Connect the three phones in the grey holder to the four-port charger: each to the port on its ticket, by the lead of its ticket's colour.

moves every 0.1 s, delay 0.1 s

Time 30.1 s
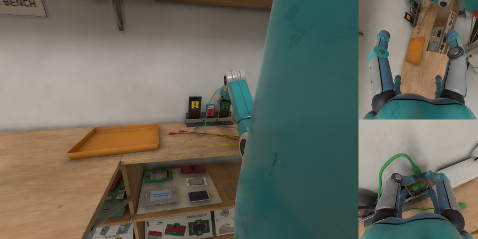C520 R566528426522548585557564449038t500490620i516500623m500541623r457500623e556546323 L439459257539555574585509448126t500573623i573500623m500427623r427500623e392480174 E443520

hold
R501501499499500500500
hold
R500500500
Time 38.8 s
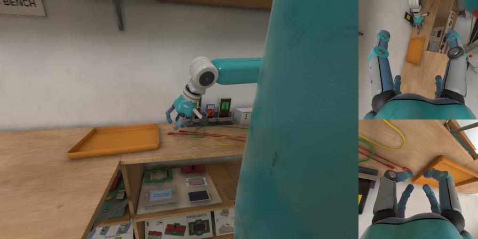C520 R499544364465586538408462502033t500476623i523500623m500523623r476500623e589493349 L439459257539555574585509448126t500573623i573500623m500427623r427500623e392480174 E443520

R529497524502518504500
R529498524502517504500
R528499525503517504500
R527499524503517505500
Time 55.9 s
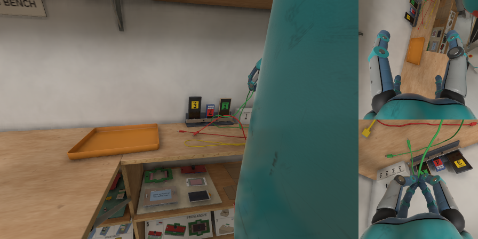C520 R579513384484587547444453568004t500492622i509500622m500509623r492500623e622501307 L439459257539555574585509448126t500573623i573500623m500427623r427500623e391480174 E443520

R511507503501485500500
R508506502502487500500
R506505501502489500500
R503505501501493500500
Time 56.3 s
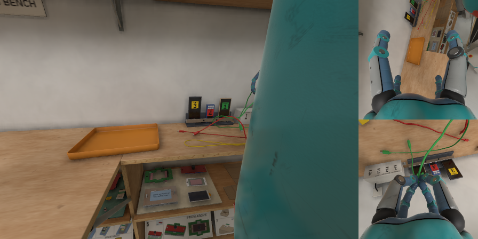C520 R583516385474586544431451553004t500492622i509500622m500509623r492500623e622503303 L439459257539555574585509448126t500573623i573500623m500427623r427500623e391480174 E443520

R500505501500497500500
R495506499
R489507498
R484508497
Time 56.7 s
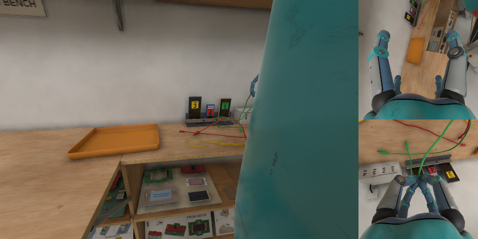C520 R582519385471586543428451550004t500492622i509500622m500509623r492500623e622505302 L439459257539555574585509448126t500573623i573500623m500427623r427500623e391480174 E443520

R480511496500501500500
R478512496499503499500
R478513495498504499500
R478513495499504499500
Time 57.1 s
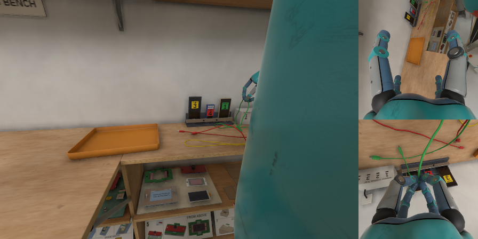C520 R573525384474586543429452552004t500492622i509500622m500509623r492500623e620508303 L439459257539555574585509448126t500573623i573500623m500427623r427500623e391480174 E443520

R477514495499504499500
R477514495499504498500
R478514494499504498500
R478514494499504499500
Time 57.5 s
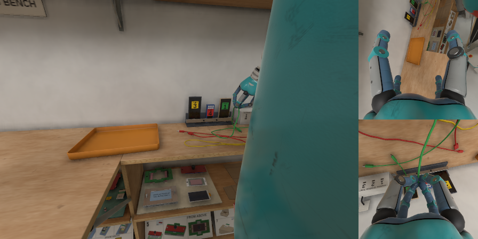C520 R563531381478588543432455557004t500492622i509500622m500509623r492500623e618510306 L439459257539555574585509448126t500573623i573500623m500427623r427500623e391480174 E443520

R478514494499504499500
R478515494499504499500
R479515494499504499500
R479515494499505499500
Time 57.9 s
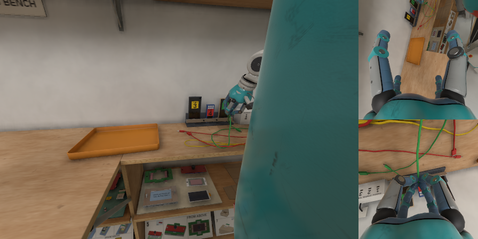C520 R553538379483589543435457562004t500492622i509500622m500509623r492500623e615513310 L439459257539555574585509448126t500573623i573500623m500427623r427500623e391480174 E443520

R479515493499505499500
R480516493499504498500
R480517494499504498500
R480517494499504499500
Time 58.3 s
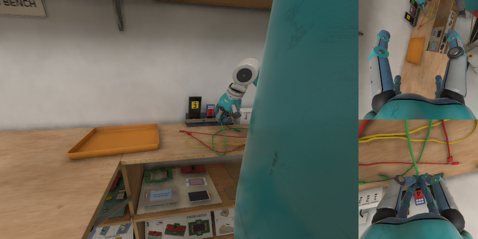C520 R544546376488589543438459567004t500492622i509500622m500509623r492500623e610517315 L439459257539555574585509448126t500573623i573500623m500427623r427500623e391480174 E443520

R481518493499505499500
R482518493499505499500
R484517494499504499500r505500498
R487515495499503499500
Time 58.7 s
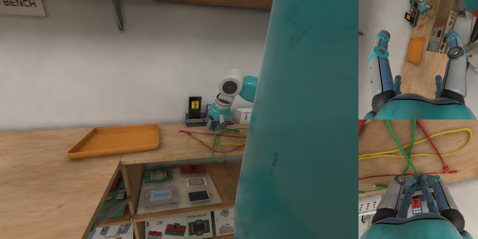C520 R535554373493590543443461572004t500492622i509500622m500509623r492500623e604522319 L439459257539555574585509448126t500573623i573500623m500427623r427500623e391480174 E443520

R489513496
R492511497
R494508497
Rr504500498
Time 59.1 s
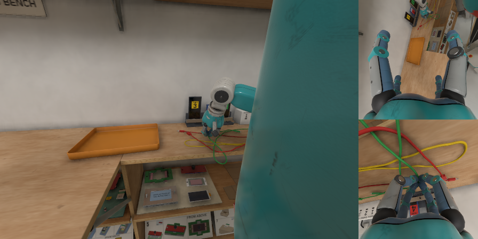C520 R531560372495590542444462574004t500492622i509500622m500509623r492500623e600526321 L439459257539555574585509448126t500573623i573500623m500427623r427500623e392480174 E443520

hold
hold
hold
R500502500t500501499i497500498m500497498r503500498
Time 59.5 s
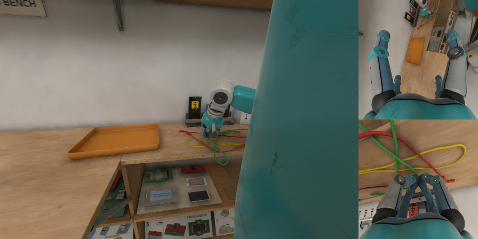C520 R531561371494591542444462574004t500492622i509500622m500509623r492500623e599526320 L439459257539555574585509448126t500573623i573500623m500427623r427500623e391480174 E443520

R500506500t500496500i502500499m500502499r498500499
R501507500t500490501i509500501m500509500r490500500
R501507499t500487501i513500501m500512501r487500501
R500505499t500488501i513500501m500513501r486500501
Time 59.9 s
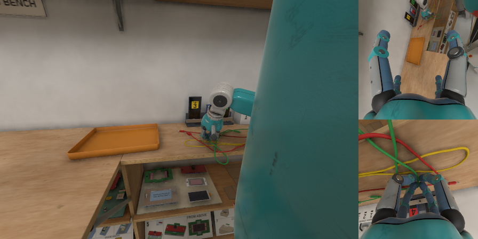C520 R531563372494590542444462573013t500486623i512500622m500513622r488500622e599527320 L439459257539555574585509448126t500573623i573500623m500427623r427500623e392480174 E443520

Ri508500501m500508501r492500501
Rt500498500i503500500m500503500r497500500
R501497500
R502492500
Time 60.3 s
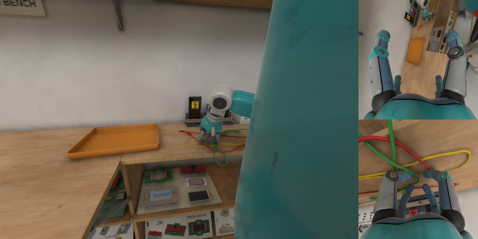C520 R530564371494591542444462573031t500478623i522500623m500522623r478500623e599527319 L439459257539555574585509448126t500573623i573500623m500427623r427500623e392480174 E443520

R503486501
R507479503
R512474505
R517472506
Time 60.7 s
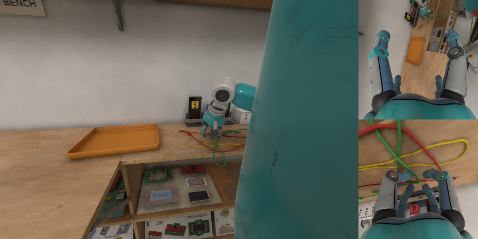C520 R533558373494590542444462573030t500478623i522500623m500522623r478500623e600525320 L439459257539555574585509448126t500573623i573500623m500427623r427500623e392480174 E443520

R519474508
R513484505
hold
hold
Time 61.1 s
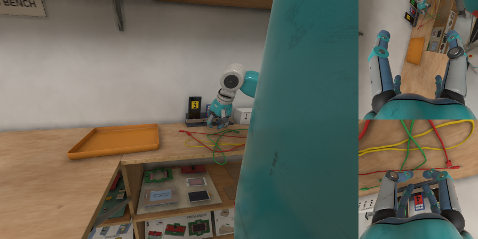C520 R539549375494591542444462574030t500478623i522500623m500522623r478500623e604520321 L439459257539555574585509448126t500573623i573500623m500427623r427500623e391480174 E443520

hold
R506496502499503500500
R511494504498506501500
R510495504496510502500
R509497503494514503500
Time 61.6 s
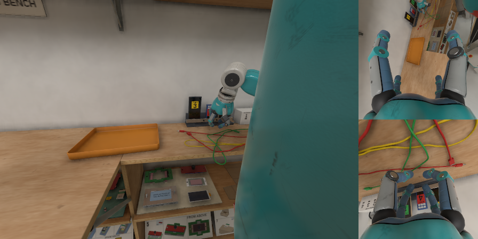C520 R541548376496591541447463576030t500478623i522500623m500522623r478500623e605520320 L439459257539555574585509448126t500573623i573500623m500427623r427500623e391480174 E443520

R508497504494516503500e499493508
R509498505494517502500e505481512
R510498505494518501500e508476513
R511498505494518501500e506478511
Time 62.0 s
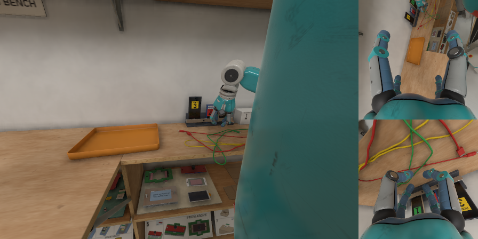C520 R545548378501594533468469590030t500478623i522500623m500522623r478500623e604517324 L439459257539555574585509448126t500573623i573500623m500427623r427500623e392480174 E443520

R511498506495517501500e503483509
R512498506495517501500e502484508
R512499506495518501500e502484508
R512499507495518500500e501483509
